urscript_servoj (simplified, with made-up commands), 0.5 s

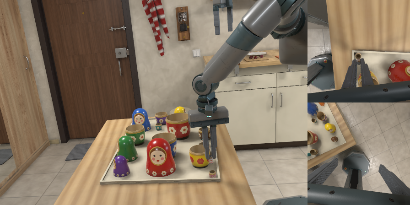R joints 111 16 -79 111 -65 97 -81, 442 12 1311, 0 0 -100, 0 -100 0, 128. L joints 53 119 -100 115 -91 43 -52, 155 684 955, 0 -1 -100, 73 69 -1, 11. Torso joints 843. Base. Camera -365 1520 1461, 64 -71 -29, -76 -64 -11
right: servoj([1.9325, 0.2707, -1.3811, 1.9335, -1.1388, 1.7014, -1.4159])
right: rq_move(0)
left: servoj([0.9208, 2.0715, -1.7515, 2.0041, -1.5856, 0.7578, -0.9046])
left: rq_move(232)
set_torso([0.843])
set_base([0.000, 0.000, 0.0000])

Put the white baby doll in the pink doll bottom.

right: servoj([1.9343, 0.2705, -1.3802, 1.9335, -1.1372, 1.7024, -1.4153])
left: servoj([0.9217, 2.0516, -1.7870, 1.9925, -1.6120, 0.7265, -0.8882])
left: rq_move(255)
set_base([0.000, 0.000, -0.0002])
